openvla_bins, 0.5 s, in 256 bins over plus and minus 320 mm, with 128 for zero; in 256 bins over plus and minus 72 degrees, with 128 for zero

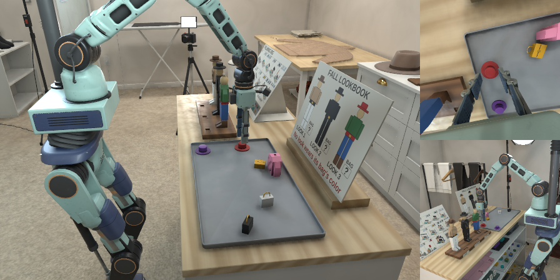R 121 -21 1200, 2 89 45, 18 44 -88, 47. Base. Camera 586, -2 -89 -45

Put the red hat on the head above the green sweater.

128 138 133 128 128 128 45 128 128 128
